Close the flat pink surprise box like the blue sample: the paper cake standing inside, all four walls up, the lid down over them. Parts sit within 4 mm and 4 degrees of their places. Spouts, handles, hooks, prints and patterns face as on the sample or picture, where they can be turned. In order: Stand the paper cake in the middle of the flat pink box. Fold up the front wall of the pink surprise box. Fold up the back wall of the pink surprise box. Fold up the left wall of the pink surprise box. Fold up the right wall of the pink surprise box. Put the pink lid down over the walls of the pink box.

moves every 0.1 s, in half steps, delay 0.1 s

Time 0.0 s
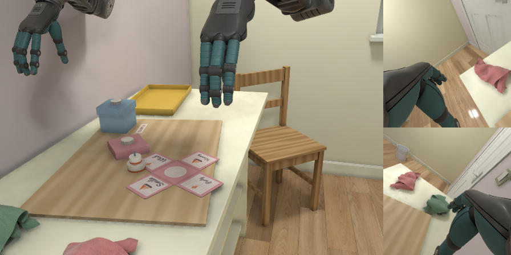C521 R415534451500600499469499405096t515488623i521606624m504606625r487607622e421504564 L510533383500600500530500595096t515512623i521394624m504394625r487393622e573505476

hold
B501500506
B505500521
B510500539
B513500552
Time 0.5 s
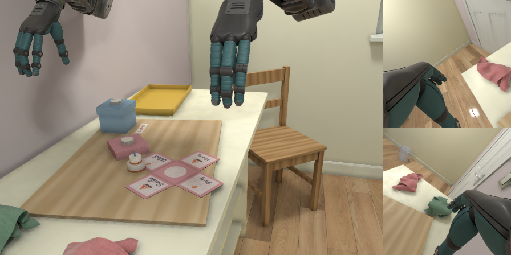C521 R420534444500600499474499403096t515488623i521606624m504606625r487607622e419504557 L519533382500600500525500597096t515512623i521394624m504394625r487393622e576505478

B514499556
B513498550
B509499536
B504500517
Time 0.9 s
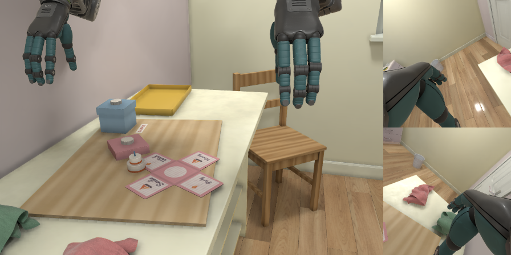C521 R432534426500600499489499401096t515488623i521606624m504606625r487607622e415504538 L539533379500600500511500599096t515512623i521394624m504394625r487393622e582505483

hold
hold
hold
hold
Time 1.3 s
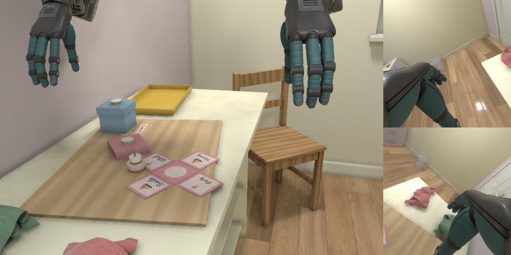C521 R433534426500600499489499401096t515488623i521606624m504606625r487607622e415504538 L540533379500600500510500599096t515512623i521394624m504394625r487393622e582505483

hold
Lt503498501i500498499
Lt530479502i501490496m500493499r500498499
Lt555449491i503474485m500482496r499488496
Lt554422471i505467477m500469489r497480491
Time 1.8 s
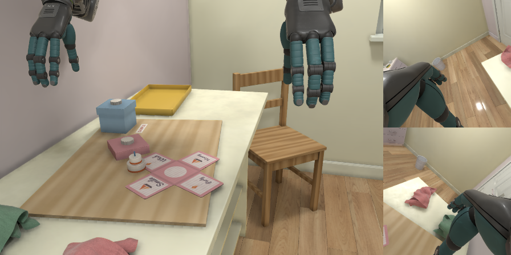C521 R433534426500600499489499401096t515488623i521606624m504606625r487607622e415504538 L540533379500600500510500599096t534501626i522390622m504389625r487392621e582505483

Lt519413454i505473478m500464480r496469480
Lt489434461i503483483m500477485r496476483
Lt480464478i501493492m501488490r498487489
Lt489489494
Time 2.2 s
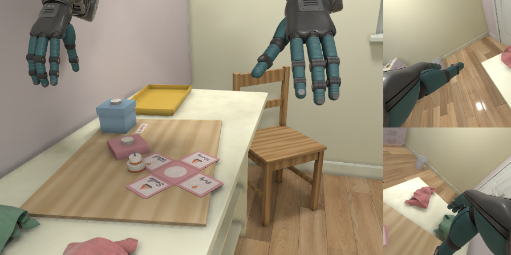C521 R433534426500600499489499401096t515488623i521606624m504606625r487607622e415504538 L540533379500600500510500600035t568405579i526359600m504352607r483358602e582505483

Lt493500504i501507506m500514510r500505505
Lt492509512i502515513m500571520r503549521
Lt485515515i503523516m501605486r506594501
Lt477517513i502518511m501586449r507592454
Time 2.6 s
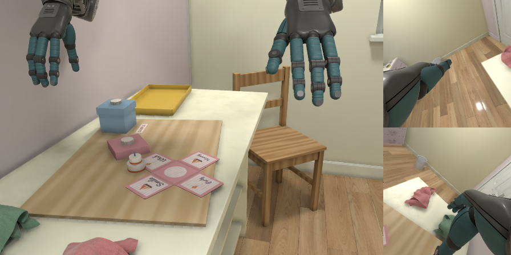C521 R433534426500600499489499401096t515488623i521606624m504606625r487607622e415504538 L540533379500600500510500599005t555405585i528373613m504398626r485390619e582505483

Lt480511506i501510505m501537442r504550438
Lt489508503i500502500
Lt497503499i500501500
Lt500503500i500499499r500500497
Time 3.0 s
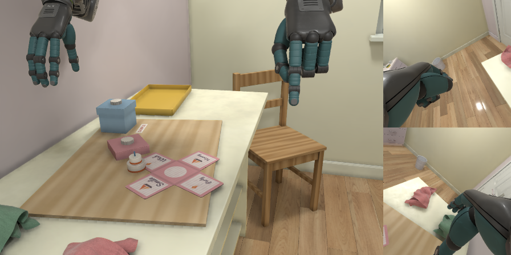C521 R433534426500600499489499401096t515488623i521606624m504606625r487607622e415504538 L540533379500600500510500600000t533420595i528391623m505460565r490462561e582505483

R502504502t500510501i500490501m500489500r500489500 L498502512502494502500t500502500m500500499
R505510505500504500500t500512501i500488501m500488500r500488500 L497506534507482509500r500500499
R511518510500506500500t500513501i500488500m500488500r500489500 L493510554512474516500e507510532
R514522512500506500500t500504500i500499500m500499500r500495500 L494510560514470516500e513508532
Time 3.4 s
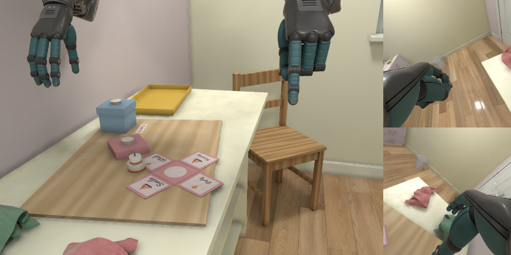C521 R434536427500600499488499401082t515498624i521595625m504596625r488596622e416504539 L539534384495600503502497600000t533422594i528394624m505460564r490462559e582506487

R516524513500506500500t500507501i500497501m500498500r500496500 L497508558514470516500e500512538
R514526514500508500500t500501500i500498500 L493510558514470516500e500510538
R516530515500510500500t500505500i500495500m500497500 L493508558514470516500e509506534
R520534515500510500500i500497500 L497506554514468516500e509506534
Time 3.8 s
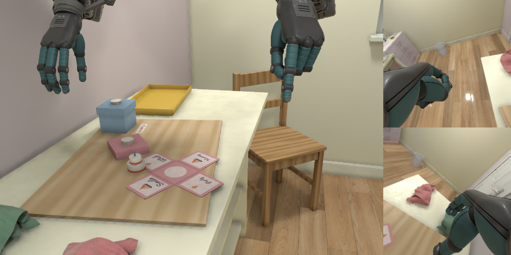C521 R437541430500600499482499402073t515504625i521590626m504593625r488591622e421505543 L537536397482598510480486597000t533422594i528394624m505460564r490462559e584508495

R519536519500510500500t500499500i500501500m500498500 L495508554514468516500e509506534
R519534519500510500500i500501500 L493508554514470516500e506504535
R521536518500510500500 L495508554514470516500e495506542
R519536517500512500500 L496508552514470516500e491506545
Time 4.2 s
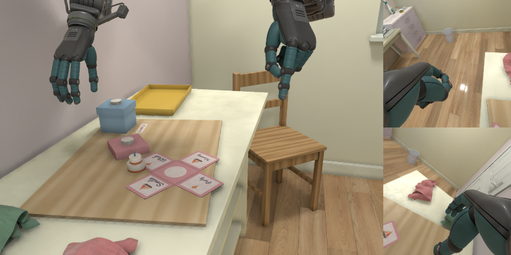C521 R441549433500600500475500403071t515504625i521590626m504591625r488591622e427506547 L536537409467594513461474588000t533422594i528394624m505460564r490462559e584509504

R519536519500512500500 L496508552514470516500e502502541
R519536519500510500500 L498506550514470516500e508500540
R521536520500510500500e522500516 L500506551514470516500e505500541
R519534517500510500500e507500509 L498506548514470516500e508500540
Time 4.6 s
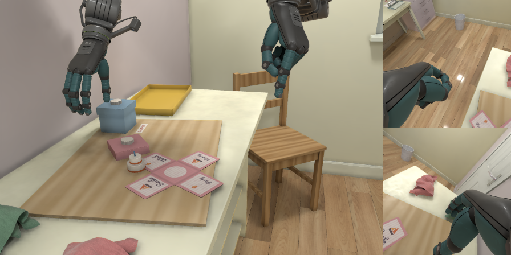C521 R445557437500600500467500406072t515504625i521590626m504591625r488591622e433506551 L535538420453587513446460574000t533422594i528394624m505460564r490462559e585510513

R519536517500510500500e501498506 L498506548514470516500e507498542
R519536517500510500500e503498507 L501506547514470516500e505496545
R519536519500512500500e501498504 L500508549514470516500e509494546
R519536517500512500500e502500502 L503508547514470516500e509492546
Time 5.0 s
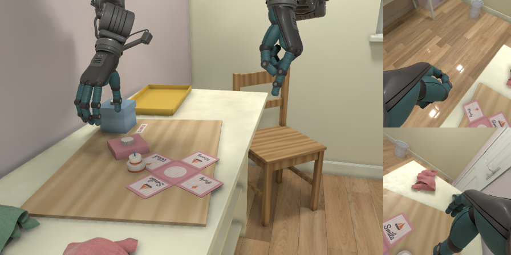C521 R450564441500600500460500408072t515504625i521590626m504591625r488591622e434506552 L534539430440580509437446556000t533422594i528394624m505460564r490462559e587509522

R519536519500510500500e504500503 L503506545512470516500e506492550
R521536520500510500500e500500498 L503508545514470516500e510488548
R519536519500510500500e503502496 L505508545514470516500e510486550
R518536515500510500500e507502497 L507508544514470516500e506484554
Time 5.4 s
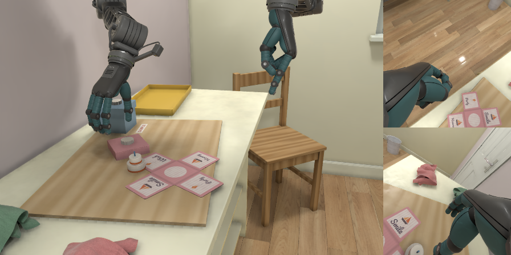C521 R454572445500600500453500412072t515504625i521590626m504591625r488591622e434506552 L535541440430571501434434536000t533422594i528394624m505460564r490462559e589506533

R519536517500510500500e501504492 L507510546514468516500e512482553
R519536517500510500500e501504492 L507510544511468518500e512478553
R518536517500510500500e505504493 L509512544514470516500e499478559
R516534515500510500500e500504488 L509514544514470516500e492476560
